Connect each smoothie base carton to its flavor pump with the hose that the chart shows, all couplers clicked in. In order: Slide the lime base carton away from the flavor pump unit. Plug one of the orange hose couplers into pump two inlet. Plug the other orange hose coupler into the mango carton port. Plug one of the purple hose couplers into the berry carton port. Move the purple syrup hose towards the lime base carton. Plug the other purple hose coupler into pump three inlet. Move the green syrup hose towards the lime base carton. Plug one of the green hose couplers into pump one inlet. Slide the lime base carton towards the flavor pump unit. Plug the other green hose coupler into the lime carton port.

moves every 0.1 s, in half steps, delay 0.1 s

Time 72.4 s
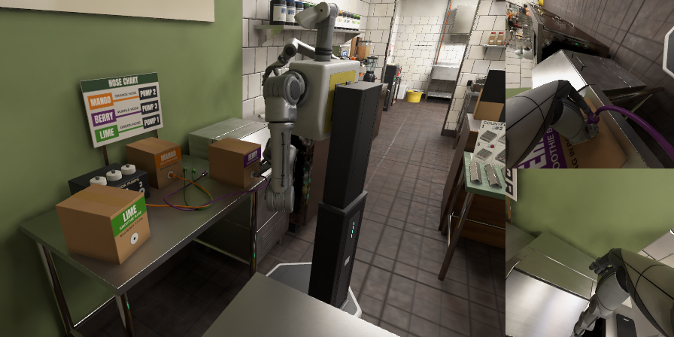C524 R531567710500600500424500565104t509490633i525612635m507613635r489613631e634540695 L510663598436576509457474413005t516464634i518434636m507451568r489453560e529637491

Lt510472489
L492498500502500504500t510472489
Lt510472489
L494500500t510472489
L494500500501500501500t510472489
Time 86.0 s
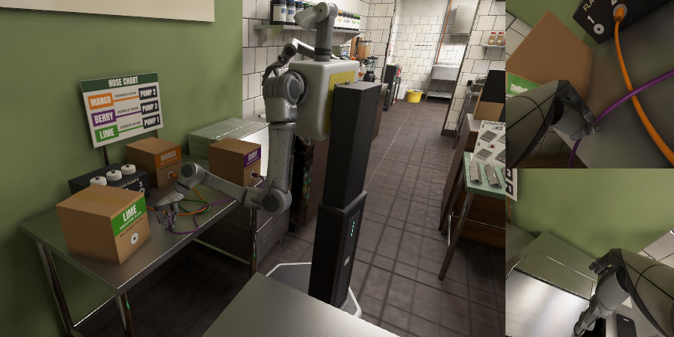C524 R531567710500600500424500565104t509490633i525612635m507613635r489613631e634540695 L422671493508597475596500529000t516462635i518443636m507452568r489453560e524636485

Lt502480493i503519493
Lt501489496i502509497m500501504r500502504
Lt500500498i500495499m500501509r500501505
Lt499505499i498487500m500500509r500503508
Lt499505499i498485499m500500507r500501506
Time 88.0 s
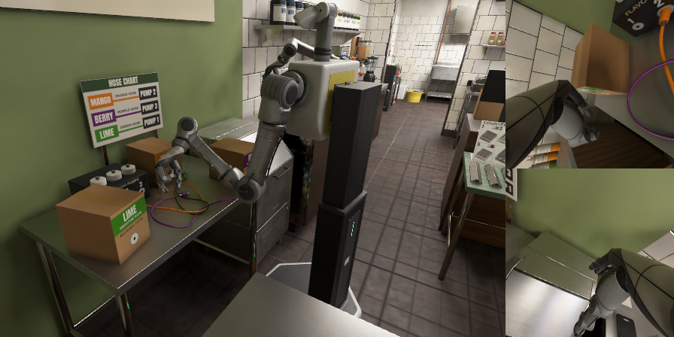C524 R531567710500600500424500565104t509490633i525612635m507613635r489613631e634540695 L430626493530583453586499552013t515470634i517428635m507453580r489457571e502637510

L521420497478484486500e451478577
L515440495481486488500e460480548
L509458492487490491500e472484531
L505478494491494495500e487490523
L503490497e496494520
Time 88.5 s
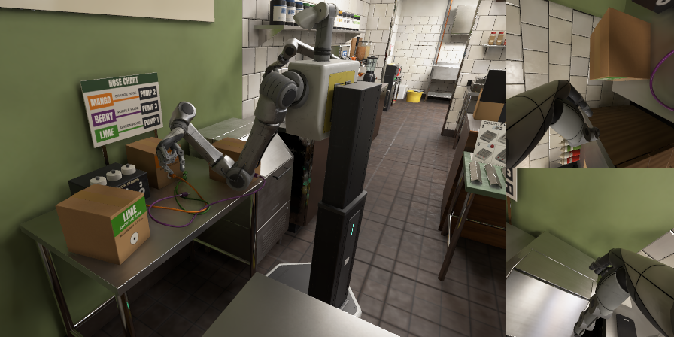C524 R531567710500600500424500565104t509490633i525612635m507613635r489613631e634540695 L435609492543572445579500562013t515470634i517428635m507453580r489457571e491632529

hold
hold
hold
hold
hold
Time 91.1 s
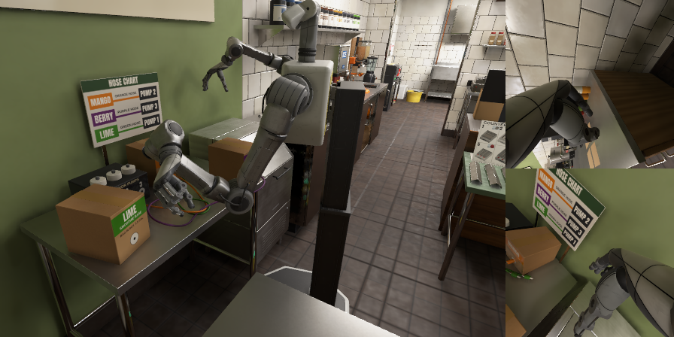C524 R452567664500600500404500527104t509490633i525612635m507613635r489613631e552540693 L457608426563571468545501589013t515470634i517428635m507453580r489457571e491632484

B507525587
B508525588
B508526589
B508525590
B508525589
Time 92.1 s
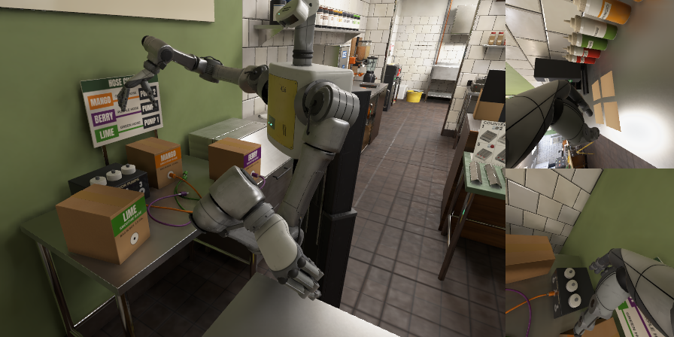C524 R388567544500600500407500463104t509490633i525612635m507613635r489613631e453540632 L535608357569571512482501598013t515470634i517428635m507453580r489457571e525632427

B507520570
B506519565
B506517560
B505515554
B505513548
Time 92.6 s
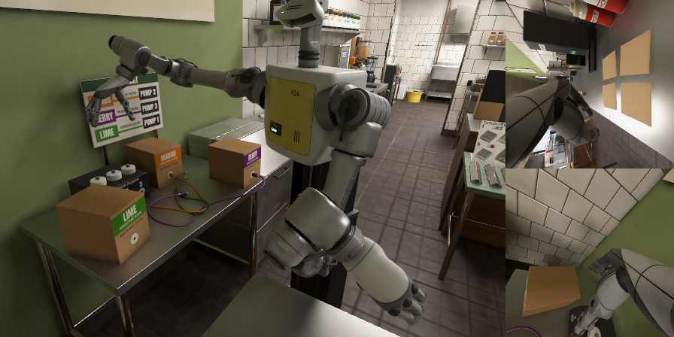C524 R385567493500600500418500443104t509490633i525612635m507613635r489613631e427540593 L573608346565571528459500591013t515470634i517428635m507453580r489457571e547632411

B504511540
B504509533
B503507525
B502505517
B501503510
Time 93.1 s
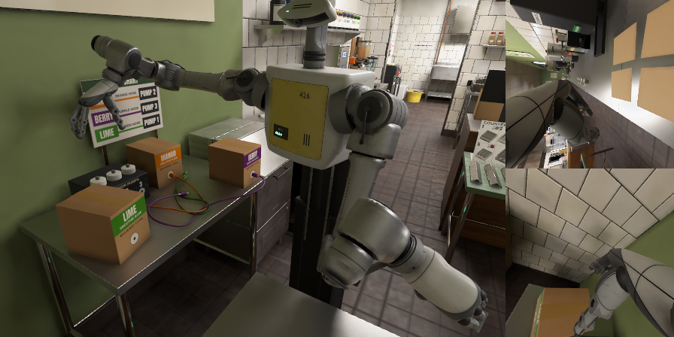C524 R389567467500600500426500433104t509490633i525612635m507613635r489613631e417540569 L593608344561571536448500586013t515470634i517428635m507453580r489457571e560632405

hold
hold
hold
hold
hold
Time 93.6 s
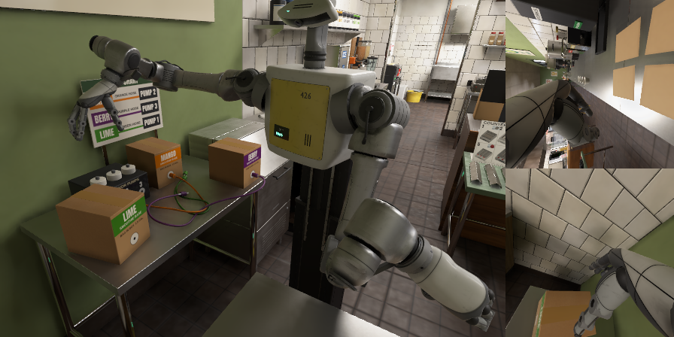C524 R389567465500600500427500432104t509490633i525612635m507613635r489613631e416540566 L595608345560571537447501585013t515470634i517428635m507453580r489457571e562632405

hold
hold
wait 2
Ri499500500m500495500r500499500
Ri496500500m499469495r499481501
Ri494500500m499443473r499449488
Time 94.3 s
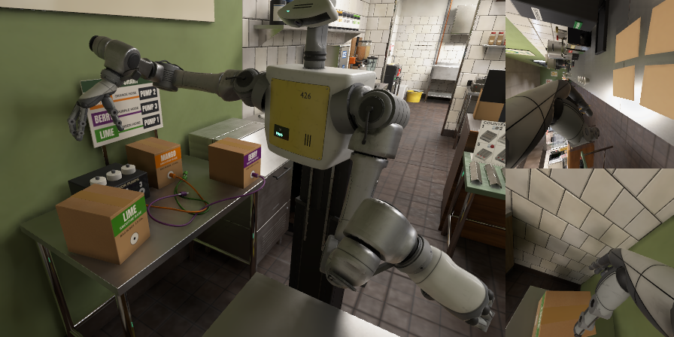C524 R389567465500600500427500432104t509490633i524612635m506609635r489612631e416540566 L595608345560571537447501585013t515470634i517428635m507453580r489457571e562632405

Ri493500499m500444454r500434456
Rm501468453r501453446
Rm501490472r502482458
hold
Rm500499496r501499493
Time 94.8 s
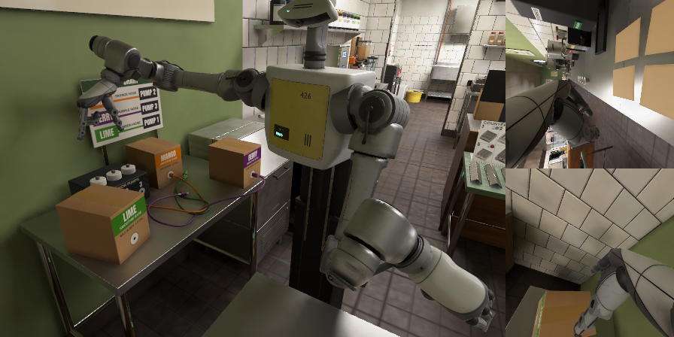C524 R389567465500600500427500432072t509490633i517608636m507547583r489543578e416540566 L595608345560571537447501585013t515470634i517428635m507453580r489457571e562632405

Rm500500498r500501495
R506498500499500499500
R512498495496502496500
R519498490492504491500e498500496
R530498484486506482500e500498500
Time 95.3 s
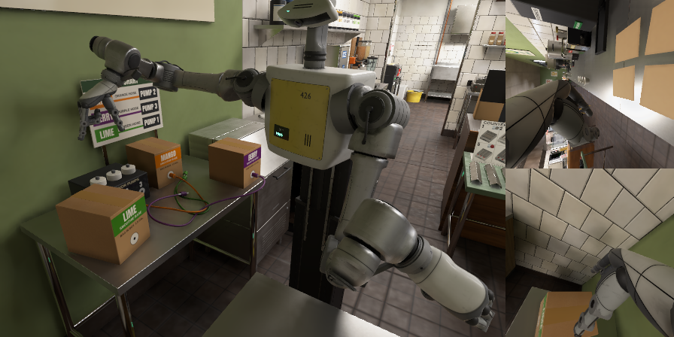C524 R390567464502600498426500433071t509490633i517608636m507547580r489544571e416540566 L595608345560571537447501585013t515470634i517428635m507453580r489457571e562632405

R540496479482508476500e501494501
R551494473478512467500e502492504 Le499500501
R559488470474516460500e503492505
R565480466469520451500e505494507
R569474465467526441500e506490508
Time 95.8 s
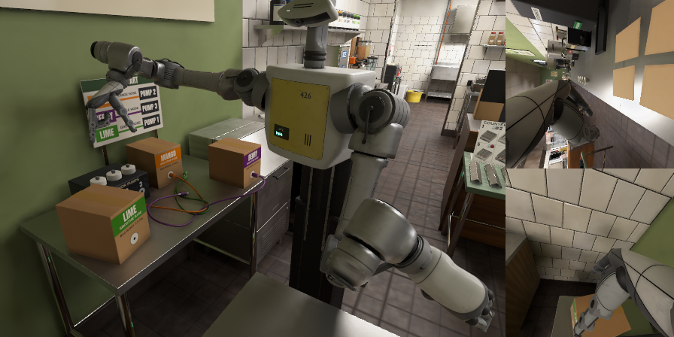C524 R403566457527594478421509440071t509490633i517608636m507547580r489544571e417538567 L595608345560571537447501585013t515470634i517428635m507453580r489457571e562632405

R569464465468532431500e506488508
R566452462466538421500e508486509
R554440463466544411500e509486514
R540430464467550401500e511484515
R521424468471556391500e512482516
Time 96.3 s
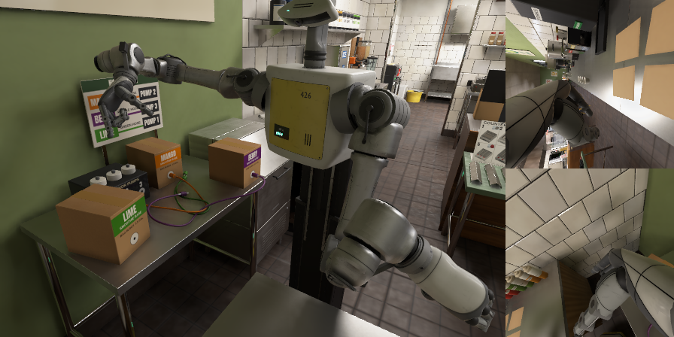C524 R419553446563550441423549459071t509490633i517608636m507547580r489544571e419534571 L595608345560571537447501585013t515470634i517428635m507453580r489457571e562631405

R496422472473564383500e514482518
R463426478477570372500e514482518
R438438485478572365500e512488516
R431462487481570365500e506498508
R438488482484564365500e497510497
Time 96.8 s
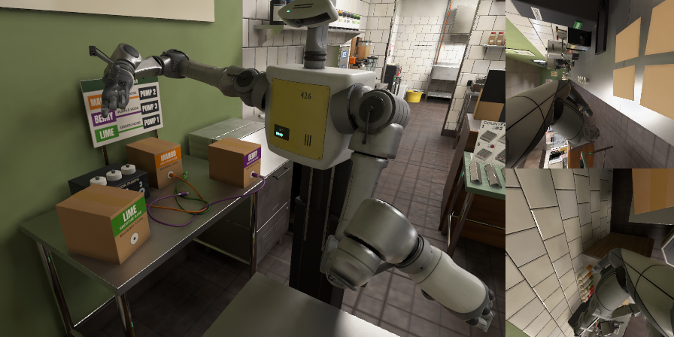C524 R413533438535481408479594473071t509490633i517608636m507547580r489544571e423528575 L595608345560571537447501585013t515470634i517428635m507453580r489457571e562632405

R448512480485558366500e490524491
R455534481486556365500
R458554487489554362500
R463570494490556360500
R461592508492562362500
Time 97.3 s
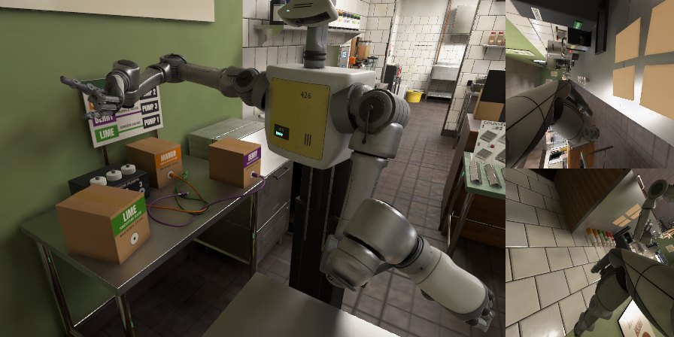C524 R394540434447485417568551447071t509490633i517608636m507547580r489544571e421532574 L595608345560571537447501585013t515470634i517428635m507453580r489457571e562631405

R448618534496574366500e497512495
R435644570501590370500e504496504
R434656604503602379500e511486512
R450664632505612389500e512486516
R471660650506616403500e514486518
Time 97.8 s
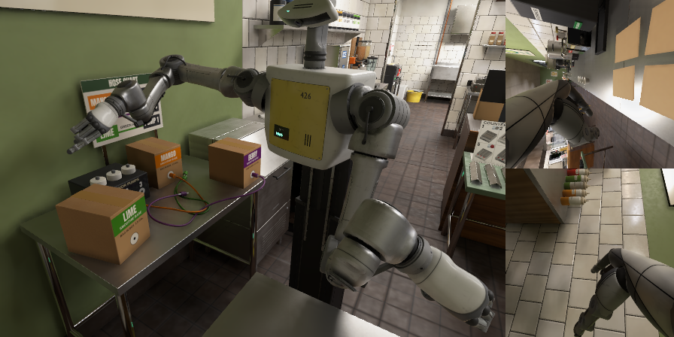C524 R377577452429565471523482404071t509490633i517608636m507547580r489544571e422534575 L595608345560571537447501585013t515470634i517428635m507453580r489457571e562632405

R492650662508620416500e512486513
R511636668510622429500e511486512
R528616670514620443500e509488508
R543598672517618456500e509490511
R555580672524612467500e509492508
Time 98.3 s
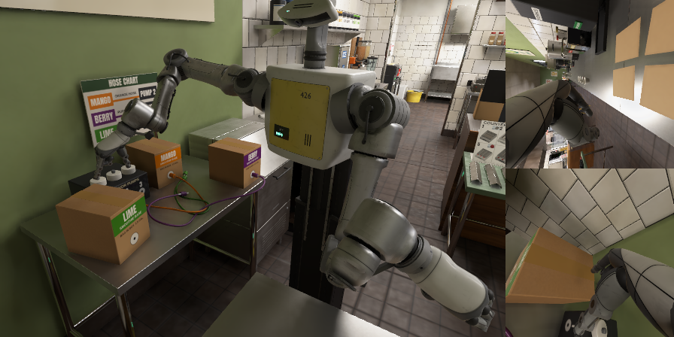C524 R380614496487596523422505437071t509490633i517608636m507547580r489544571e426529580 L595608345560571537447501585013t515470634i517428635m507453580r489457571e562632405

R564562666527604479500e509496508
R569546655530596487500e506496505
R569528642534588492500
R569514631537576498500
R566504618537566501500
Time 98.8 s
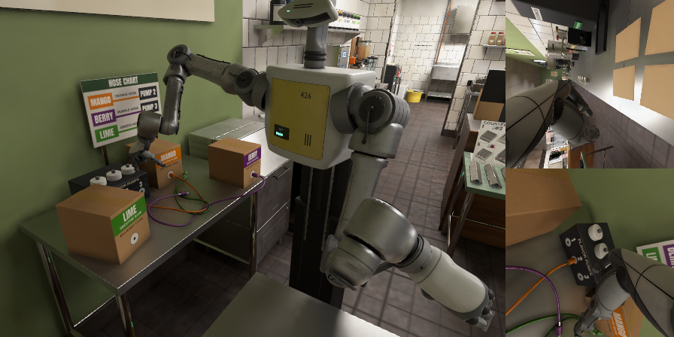C524 R398627536529589536405522521071t509490633i517608636m507547580r489544571e430526583 L595608345560571537447501585013t515470634i517428635m507453580r489457571e562632405

R561494603534556504500
R555490586533546505500
R548486572530536505500
R540486557524528506500
R531488541519522503500
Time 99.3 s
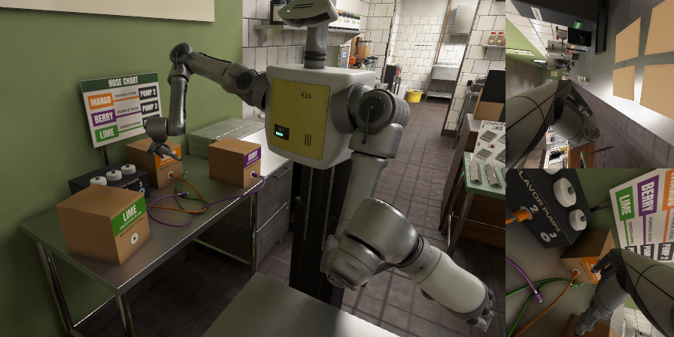C524 R412625560542580543423507563071t509490633i517608636m507547580r489544571e432524585 L595608345560571537447501585013t515470634i517428635m507453580r489457571e562632405

R521490527514514502500
R514494515
R507496507504502501500
R504498501
hold
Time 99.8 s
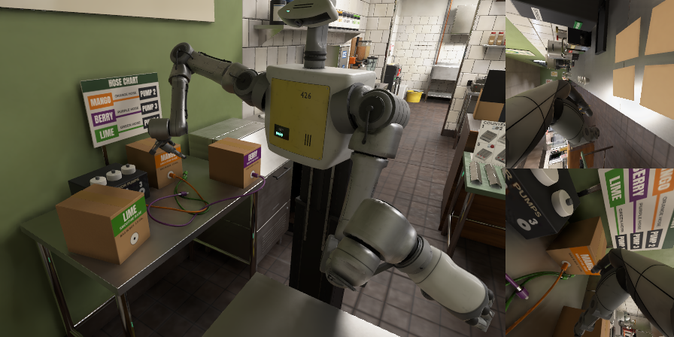C524 R416624565545577546428500570071t509490633i517608636m507547580r489544571e432524586 L595608345560571537447501585013t515470634i517428635m507453580r489457571e562632405

hold
hold
hold
R506496500
hold
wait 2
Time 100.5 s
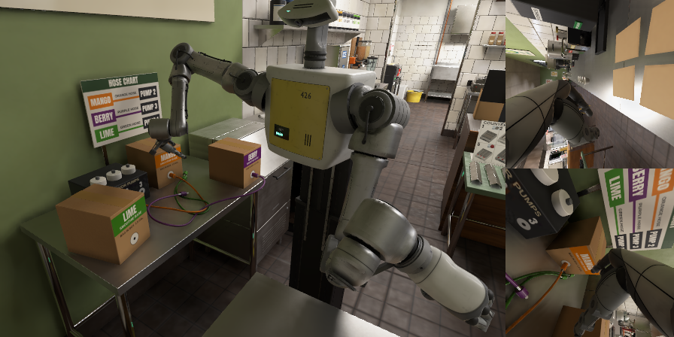C524 R416624565545577546429500570071t509490633i517608636m507547580r489544571e432524586 L595608345560571537447501585013t515470634i517428635m507453580r489457571e562632405

R505528497493498502500t501504501i500501500
R511562494485498502500t501508501i499497500
R514592491478496504500t502510501i500494500e487536494
R514606491475494507500t502511500i500491500e485542492
R512604489475494507500t501509500i500490500
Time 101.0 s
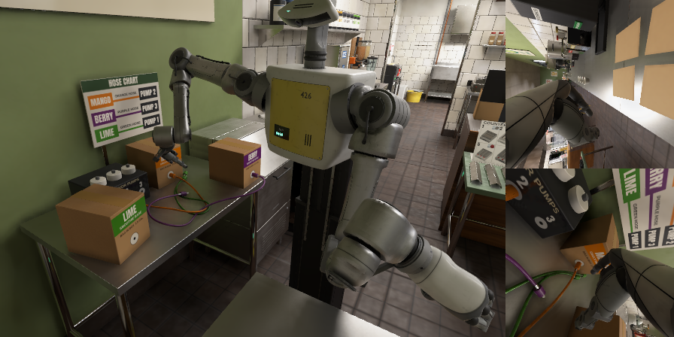C524 R417638563543582538427506568060t510499634i516602636m507547580r489544571e431528585 L595608345560571537447501585013t515470634i517428635m507453580r489457571e562632405

R512590492478496507500t502509500i500490500
R511568494482498505500t502509500i500490500
R510548495486498504500t502510500i500491500
R505526497492500503500t502509500i500490500
R504510498t502509500i500490500
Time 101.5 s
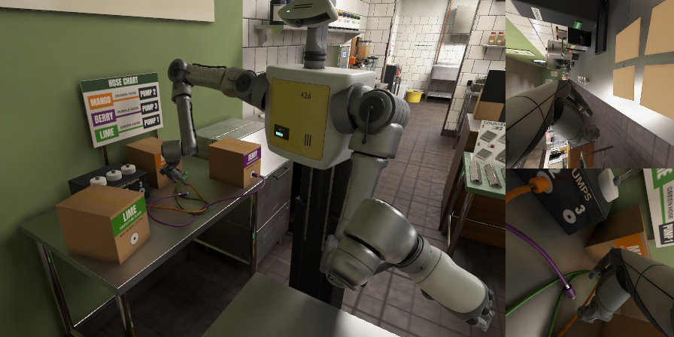C524 R419658561539588527425514564037t513514634i516587636m507547580r489544571e429539585 L595608345560571537447501585013t515470634i517428635m507453580r489457571e562632404

Rt501508500i500489499
R503498500499500501500t501507500i500494499
Rt501503500
Rt500506498i501489498m500500499r500500499
Rt500499500i499500500m500500501r500499500
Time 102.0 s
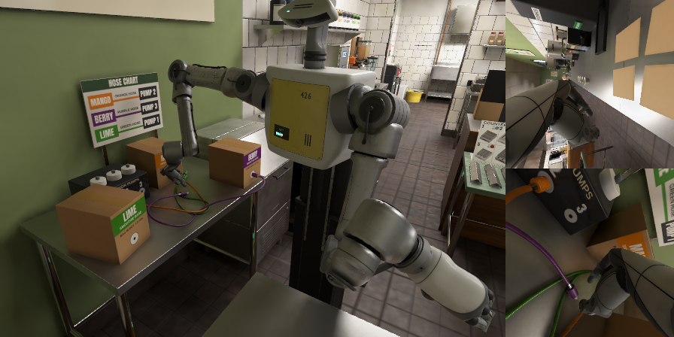C524 R419659561538589525425514565022t514524634i517576635m507547580r489544571e429539585 L595608345560571537447501585013t515470634i517428635m507453580r489457571e562632404

Rt500502500i499500500m500500501
Rt500508499i500495499m500500499r500500499
Rt502522494i503479494m500500496r500500497
R503502500t500500501i500501501m500500499r500500501
R503520500500498503500m500500502r500500501
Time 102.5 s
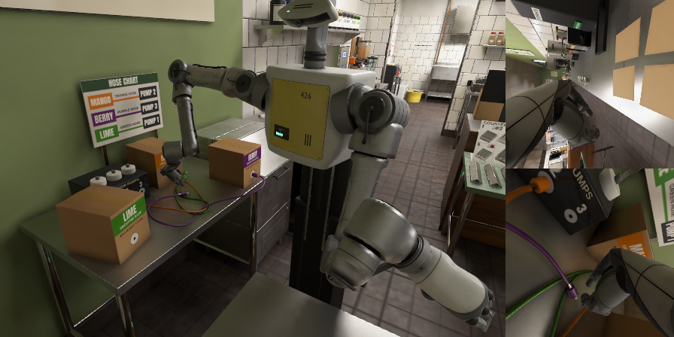C524 R419659561538589525425514565006t516534632i517566633m507547579r489543570e429539585 L595608345560571537447501585013t515470634i517428635m507453580r489457571e562632404

R503538500500498506500r500500502
R503548503499498507500
R507546504500500506500t500499500
R510538506
R512526508500500503500
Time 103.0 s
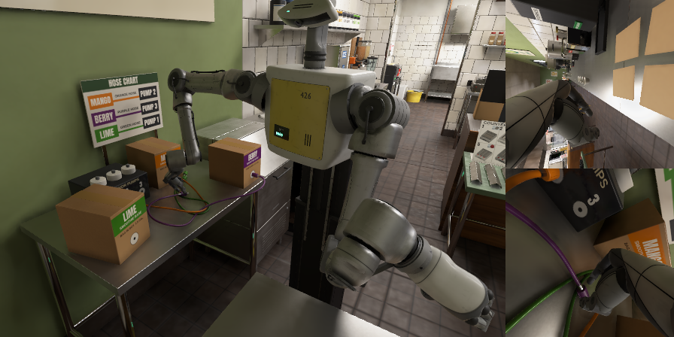C524 R420669561535590526424511564017t515527635i516573636m507547581r489543571e428547584 L595608345560571537447501585013t515470634i517428635m507453580r489457571e562632404

R509512505
hold
R503498500
Rt501503500i500498500
Rt501506500i500495500
Ri500494500
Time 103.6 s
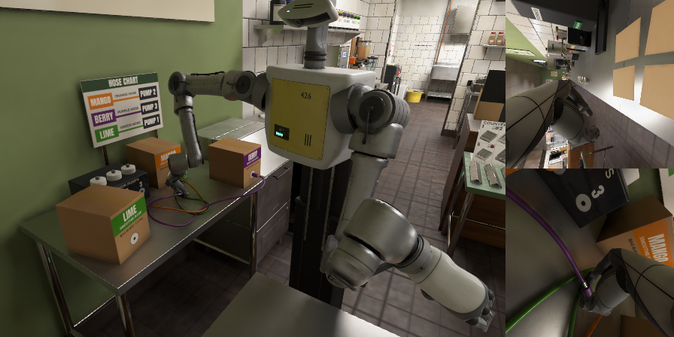C524 R421672562534591526424510564015t515529634i517573636m507547581r489543571e428551583 L595608345560571537447501585013t515470634i517428635m507453580r489457571e562632404

Rt501505500i500494500
Rt501505500i501494500
Rt500501500i500498500
Rt501511497i502488496m500500498r500500499
Rt502522492i503478491m500500496r500500497
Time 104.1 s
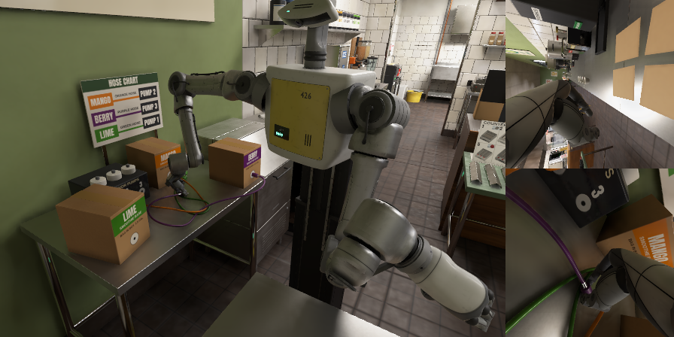C524 R421672562534591526424510564008t516533635i517567636m507547580r489543571e428551583 L595608345560571537447501585013t515470634i517428635m507453580r489457571e562632404

Rt503530488i505471487
Rt503529488m500500497r500500497
Rt503530488i505471487m500500497r500500497
Rt503529488m500500497r500500497
Rt503529488i504471487m500500497r500500497
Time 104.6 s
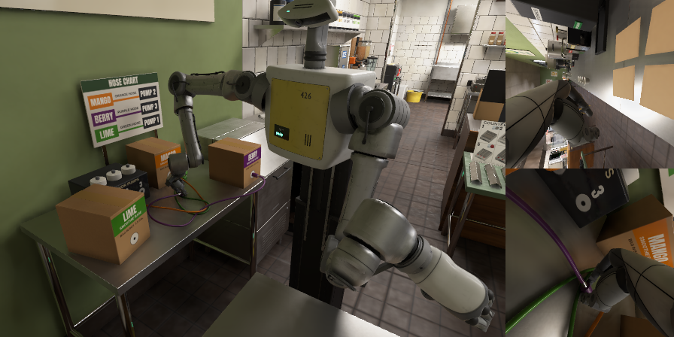C524 R421672562534591526424510564005t516535634i519566636m507547575r489543567e428551583 L595608345560571537447501585013t515470634i517428635m507453580r489457571e562632404

Rt503530488i503470486m500500497r500501497
R503492500t503529488m500500497r500501497
R503480500t503530488m500500497r500501497
R500464497501496501500t503530488m500500497
R497446489503486500500t503530488m500501497r500501498
